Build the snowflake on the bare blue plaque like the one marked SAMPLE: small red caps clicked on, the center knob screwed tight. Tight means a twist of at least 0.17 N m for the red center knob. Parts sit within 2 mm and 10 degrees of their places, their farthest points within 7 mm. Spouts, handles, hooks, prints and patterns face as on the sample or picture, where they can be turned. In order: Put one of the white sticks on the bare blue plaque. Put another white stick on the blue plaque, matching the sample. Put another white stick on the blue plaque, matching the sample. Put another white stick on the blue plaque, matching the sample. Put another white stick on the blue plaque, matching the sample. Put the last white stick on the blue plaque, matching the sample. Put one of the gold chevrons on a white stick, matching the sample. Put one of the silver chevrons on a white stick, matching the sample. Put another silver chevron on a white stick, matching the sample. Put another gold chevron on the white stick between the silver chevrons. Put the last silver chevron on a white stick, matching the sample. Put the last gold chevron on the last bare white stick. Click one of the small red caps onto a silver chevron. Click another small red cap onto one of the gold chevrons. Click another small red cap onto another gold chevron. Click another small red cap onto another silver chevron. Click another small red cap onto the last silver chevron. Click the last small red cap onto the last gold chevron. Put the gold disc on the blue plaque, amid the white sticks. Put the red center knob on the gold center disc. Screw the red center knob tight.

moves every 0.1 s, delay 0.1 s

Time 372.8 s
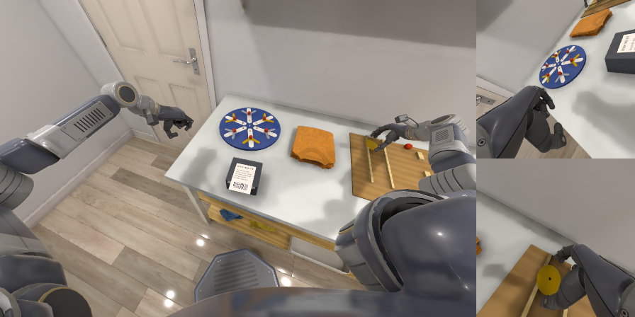C552 R657634378479598507537501593075t515503625i524593626m506594625r490540566l479539559e612574288 L442610369500600500426500433018t517476606i517430608m506456574r490460566l479461560e386560284 E488553

R499507499t500497500i500500499r500500501
R499505499r500500501l500500501
R499503499
hold
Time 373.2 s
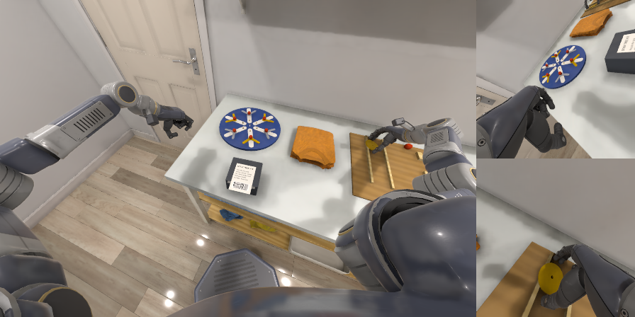C552 R657637378479597508537501593077t515501625i524593625m506593625r490540566l479539560e611576290 L442610369500600500426500433018t517476606i517430608m506456574r490460566l479461560e386560284 E488553

R499499498
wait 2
Rt500503500i500494501m500496500
Ri500493501m500495500
Rt500503500i500494500
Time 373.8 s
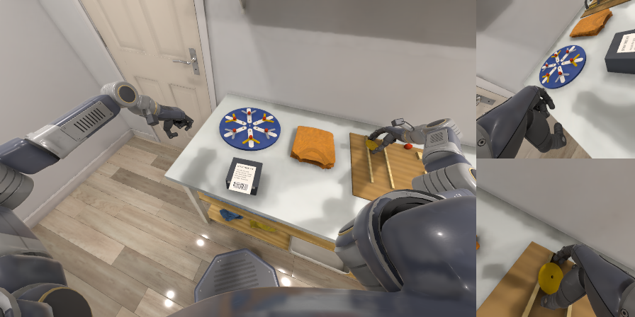C552 R657637378479598508537501593072t515503625i524589626m506591625r490540566l479539560e611576290 L442610369500600500426500433018t517476606i517430608m506456574r490460566l479461560e386560284 E488553

Rt500503500i500496500m500495500
Rt500503500i500496500m500495500
Rt500503500i500495500m500495500
Rt500503500i500496500m500495500
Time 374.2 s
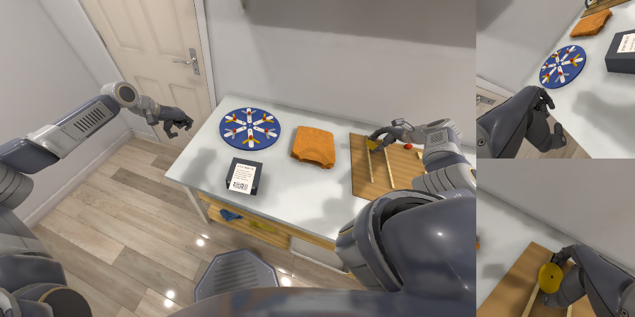C552 R657637378479598508537501593064t515506625i524583626m506586625r490540566l479539560e611576290 L442610369500600500426500433018t517476606i517430608m506456574r490460566l479461560e386560284 E488553

Rt500503500i500495500m500495500
Rt500499500i500501500m500495500
Ri500501500m500495500
Rm500495500
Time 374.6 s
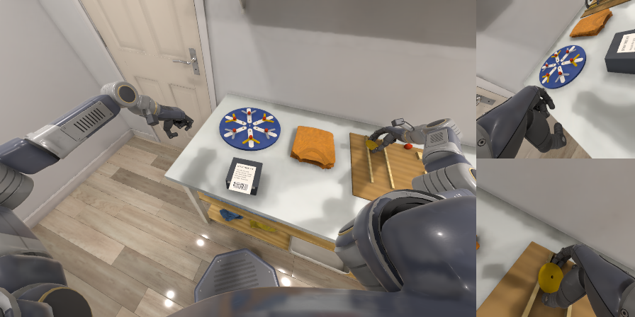C552 R657637378479598508537501593061t515505625i524582626m507581625r490540566l479539560e611576290 L442610369500600500426500433018t517476606i517430608m506456574r490460566l479461560e386560284 E488553

Rm500499500
Rt500506500i500498500m500499500r500500499l500500499
Rt500507500i500497500m500499499r500500497l500500497
Rm500498499
Rt500506500i500497500m500496500r500500497l501500497
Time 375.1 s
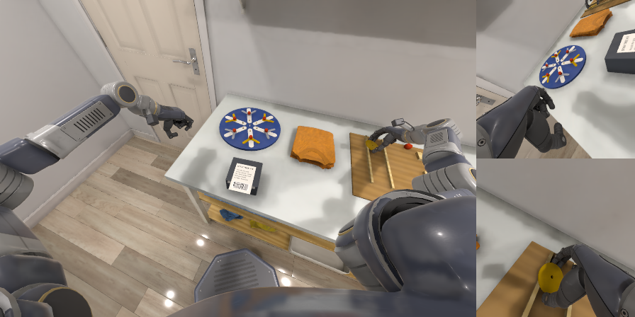C552 R657638378479598508537501593059t515507625i524581626m507581625r490540564l479539557e611576290 L442610369500600500426500433018t517476606i517430608m506456574r490460566l479461560e386560284 E488553

Rm500496500r500500497
Rr500500497l501501498
Rr500501498l500501498
hold
R499497499
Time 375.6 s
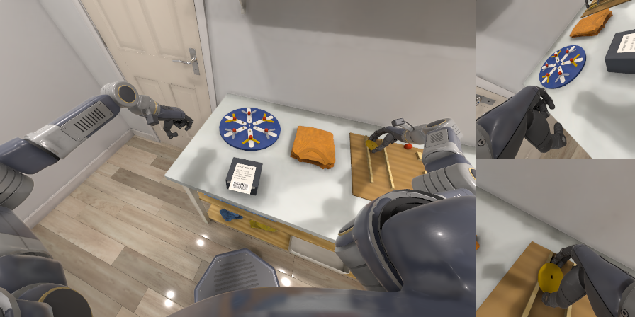C552 R657637378479598508537501593059t515507625i524581626m507580625r490541560l479540554e611576290 L442610369500600500426500433018t517476606i517430608m506456574r490460566l479461560e386560284 E488553

R499495499r500501499
R499490499
R498486498
R493483500500501499500
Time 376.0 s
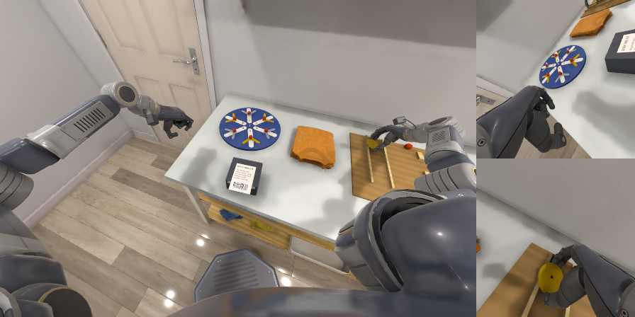C552 R657634378479598508537501593059t515507625i524581626m507580625r490542559l479540554e612574288 L442610369500600500426500433018t517476606i517430608m506456574r490460566l479461560e386560284 E488553

R486482502e507492487
R475482505500500499500e508490485
R465483507500500499500
R455485509499501499500
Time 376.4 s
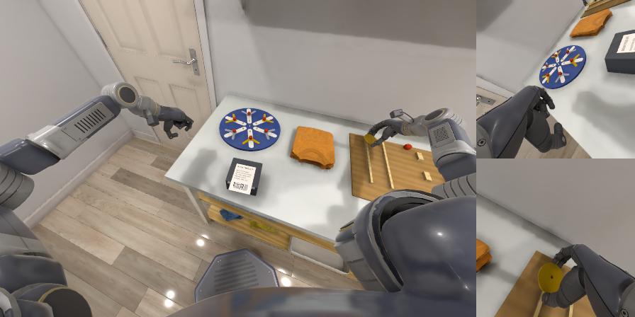C552 R647628380481598507538500593059t515507625i524581626m507580625r490542559l479540554e616571281 L442611369500600500426500433018t517476606i517430608m506456574r490460566l479461560e386561284 E488553

R450486511499501498500
R447490512499501498500e502485501
R448494512499501498500e500483507
R448497512499501499500
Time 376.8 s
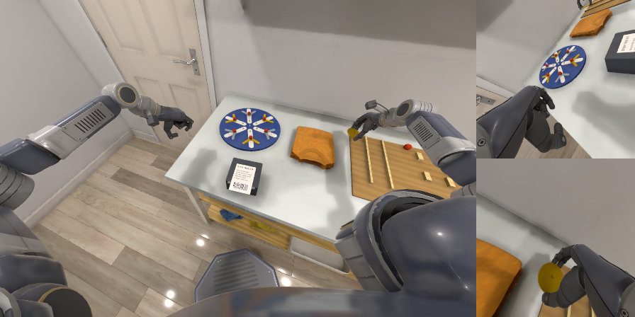C552 R625624386485599506539500592059t515507625i524581626m507580625r490542559l479540554e617565280 L442611370500600500426500433018t517476606i517430608m506456574r490460566l479461560e386561284 E488553

R448499512499501499500
R448498512499501498500
R449499512499501498500e491491522
R449498512499501498500e488490527
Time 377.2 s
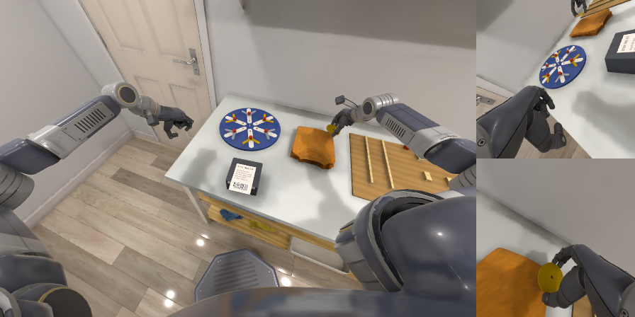C552 R603624391488599505540501591059t515507625i524581626m507580625r490542559l479540554e615561288 L442611369500600500426500433018t517476606i517430608m506456574r490460566l479461560e386561284 E488553

R449498512e486493528
R448499511499501499500e484495528
R448499511499502498500e481496530
R449499512e477497533
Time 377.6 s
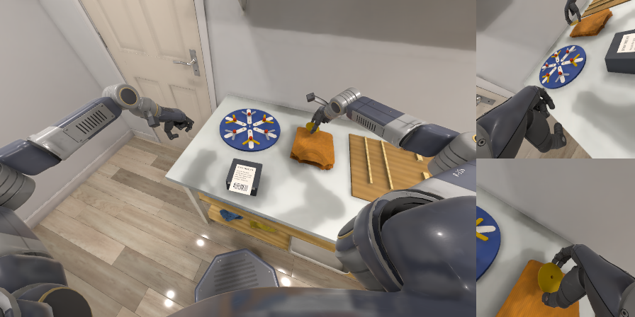C552 R581624397490599503542501591059t515507625i524581626m507580625r490542559l479540554e608559300 L442612369500600500426500433018t517476606i517430608m506456574r490460566l479461560e386561284 E488553

R449499512500501498500
R449498512499501497500
R449499511e467498533
R449499511499501498500
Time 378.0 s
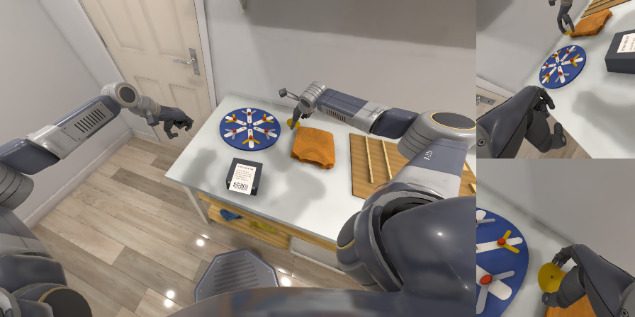C552 R559623403493600502543501590059t515507625i524581626m507580625r490542559l479540554e596557313 L442611369500600500426500433018t517476606i517430608m506456574r490460566l479461560e386560284 E488553

R450499512500501498500
R449501512500501498500
R450504511499501498500e455505525 L500500499
R450509511499501498500e451506522
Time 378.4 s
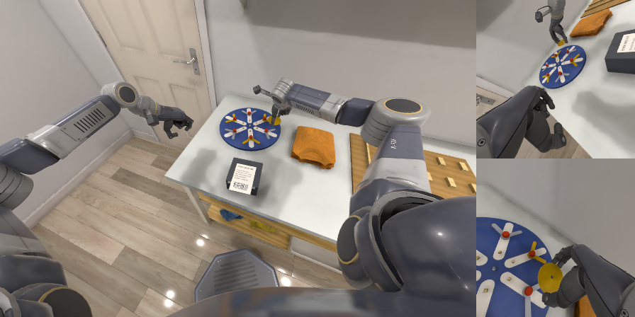C552 R537624408497600501545501589059t515507625i524581626m507580625r490542559l479540554e579558325 L442610369500600500426500433018t517476606i517430608m506456574r490460566l479461560e386560284 E488553

R451513511500501498500e448509519
R455516510500501498500
R462516508500501498500
R474510505
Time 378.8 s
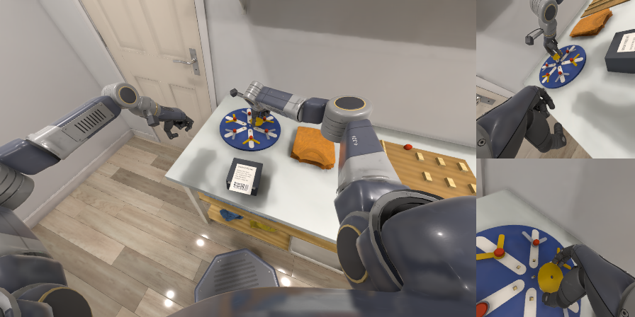C552 R518631413500600500546500589059t515507625i524581626m507580625r490542559l479540554e558563331 L442611369500600500426500433018t517476606i517430608m506456574r490460566l479461560e386561284 E488553

R485506502500500499500
R494502501
hold
hold
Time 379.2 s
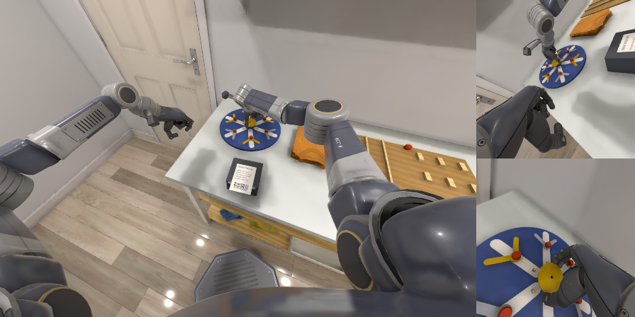C552 R514633414501600500546500589059t515507625i524581626m507580625r490542559l479540554e553565332 L442611369500600500426500433018t517476606i517430608m506456574r490460566l479461560e386561284 E488553

hold
hold
R501500499
hold
hold
R501499499
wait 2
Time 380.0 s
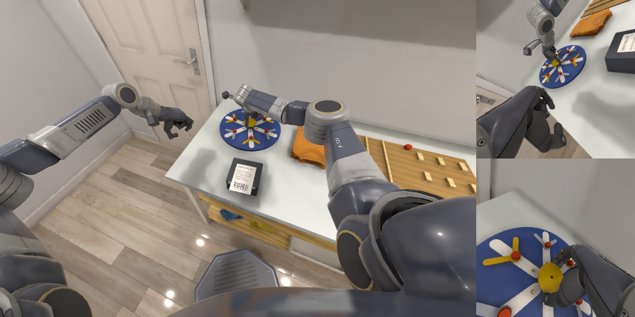C552 R514633415501600500546500589059t515507625i524581626m507580625r490542559l479540554e553565332 L442611369500600500426500433018t517476606i517430608m506456574r490460566l479461560e386561284 E488553

R501499498
hold
R501500497
R501501497
R501504497
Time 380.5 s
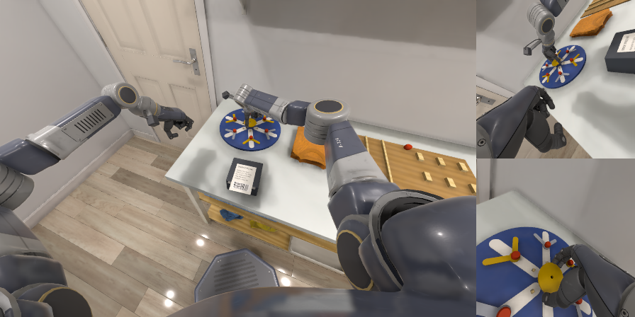C552 R514634414501600500546500589059t515507625i524581626m507580625r490542559l479540554e553565331 L442611369500600500426500433018t517476606i517430608m506456574r490460566l479461560e386561284 E488553

R501506498t501506500i499497499
R501506498
R501505499
R501504499
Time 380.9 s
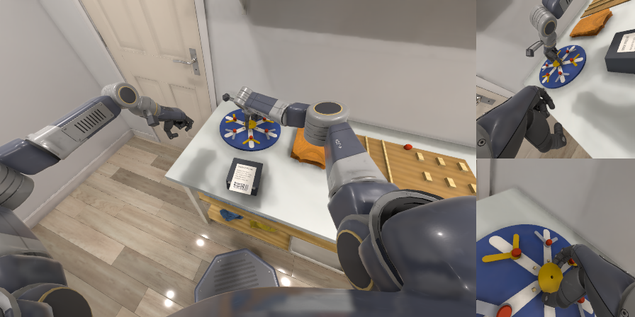C552 R515636414501600500546500589059t515507625i523581625m507580625r490542559l479540554e553567331 L442611369500600500426500433018t517476606i517430608m506456574r490460566l479461560e386561284 E488553

R500503498
R500501498
R500500498500500501500
hold
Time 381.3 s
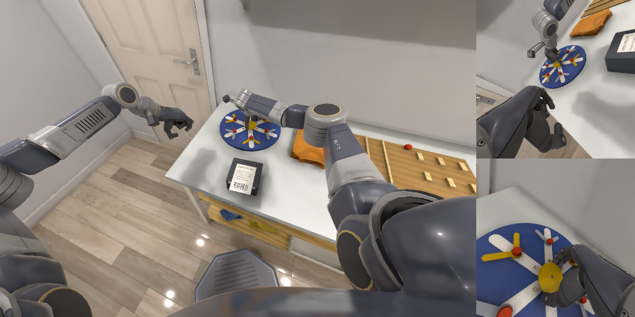C552 R515637414501600500546500589059t516507625i523581625m507580625r490542559l479540554e553567331 L442611369500600500426500433018t517476606i517430608m506456574r490460566l479461560e386561284 E488553

hold
Rt500503500i500499500m500498500
R500499499t500501500i500500501m500500501
Rt500499500i500502500m500502500
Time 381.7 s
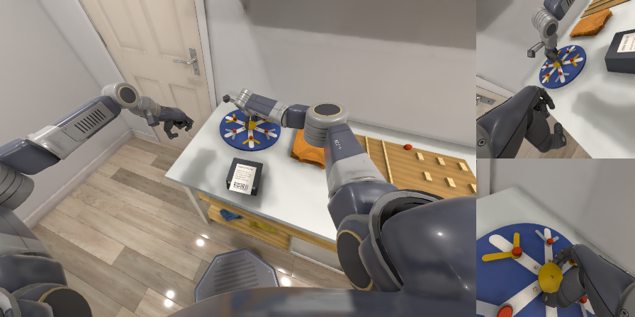C552 R515637414500600500546500589060t515506624i523581625m506580626r490542559l479540554e553567331 L442611369500600500426500433018t517476606i517430608m506456574r490460566l479461560e386561284 E488553

Rt500497500i500503500m500503500
R501497499t500496500i500504499m500504499
R501495499t500493500i500510500m500512500r500499502l500500501
R501491498t500496500r500498503l500500503
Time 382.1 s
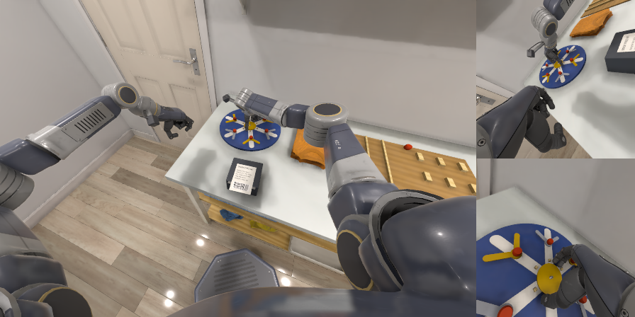C552 R515636414500600500546500589070t515501625i524587625m506586625r490541560l479540554e553567331 L442611369500600500426500433018t517476606i517430608m506456574r490460566l479461560e386561284 E488553

R502487498t500499500m500507500r500499505e501492501
R506484497t500502500m500501500l500500503e504489502
R513484495500501500500r500500502
R524484491500502500500r500500502
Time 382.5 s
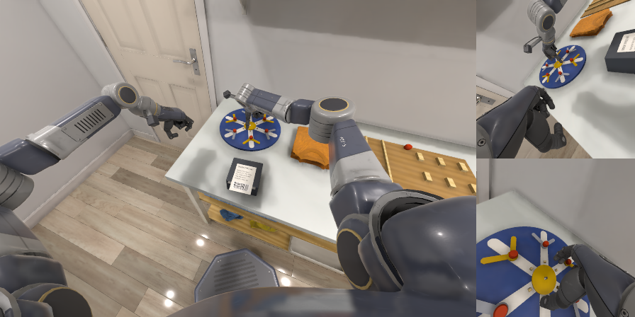C552 R517631413500600500547500588077t515501624i524593625m506593625r490540565l478540558e558562331 L442611369500600500426500433018t517476606i517430608m506456574r490460566l479461560e386561284 E488553

R536485487500503500500l500499501
R545487484500503500500
R549489483500504500500e542490486
R550491482500504500500l501500501e540490484
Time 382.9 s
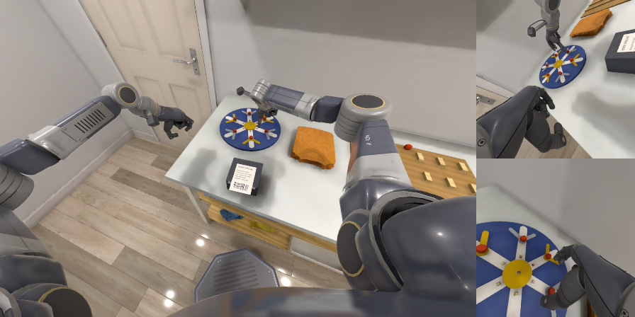C552 R535625407500600500551500586076t515501624i523593625m506593626r490540566l478539559e575558326 L442611369500600500426500433018t517476606i517430608m506456574r490460566l479461560e386561284 E488553

R550494482499504500500e538493482
R550497482499504500500e535498480
R549498483500504500500e533498478
R549500483500504500500e531497476
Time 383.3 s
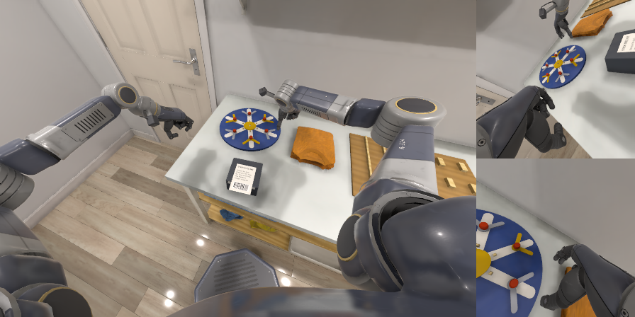C552 R557624399500600500556500583076t515501624i523593625m506593626r490540566l479539560e592556317 L442611369500600500426500433018t517476606i517430608m506456574r490460566l479461560e386561284 E488553

R549500482500504500500e528496476
R548500482500504500500
R548499483500504500500
R548499483500504500500
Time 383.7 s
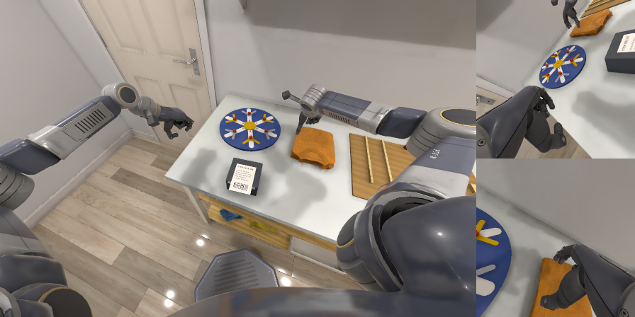C552 R578624392500600500561500579076t515501624i523593625m506593626r490540566l479539560e604555305 L442611369500600500426500433018t517476606i517430608m506456574r490460566l479461560e386561284 E488553

R548499482499504499500e518497476
R548499482500503500500e517497475
R549499483500503500500e516498474
R548499483500504500500e513499476
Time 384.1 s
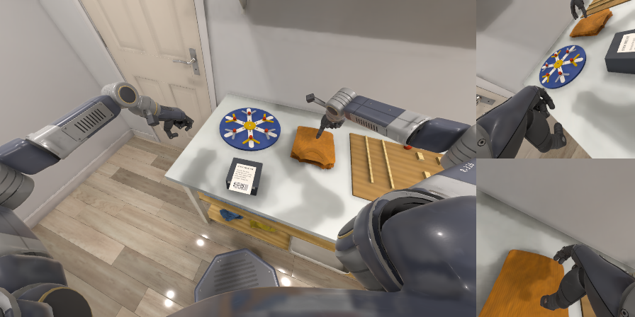C552 R599624385500600500565500576076t515501624i523593625m506593626r490540566l479539560e612554293 L442611369500600500426500433018t517476606i517430608m506456574r490460566l479461560e386561284 E488553

R548499482500504500500e511499478
R549499482500504500500
R549499483500504500500
R547499483500504499500
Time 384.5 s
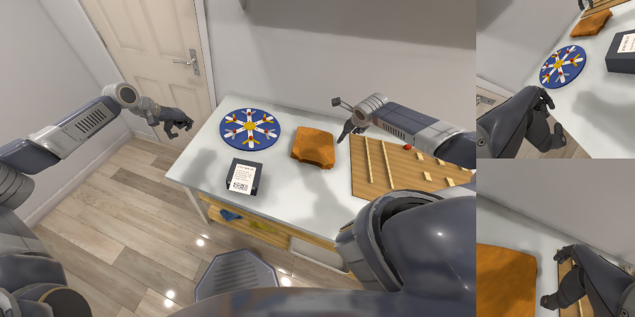C552 R620624378499600500570501572076t515501624i523593625m506593626r490540566l479539560e617555282 L442611370500600500426500433018t517476606i517430608m506456574r490460566l479461560e386561284 E488553

R548498482500504499500e506500483 Le501501502
R548499482500504500500e504499486
R548499483501504500500
R548498483501504500500
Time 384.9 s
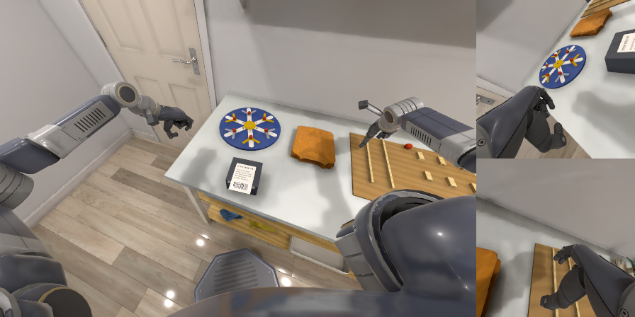C552 R642622371500600500574500567076t515501624i523593625m506593626r490540566l479539560e619554275 L442610370500600500426500433018t517476606i517430608m506456574r490460566l479461560e386560284 E488553

R549499482500504500500
R550500481500504499500e501506495
R549501482500504499500e500505500
R546501483500504499500
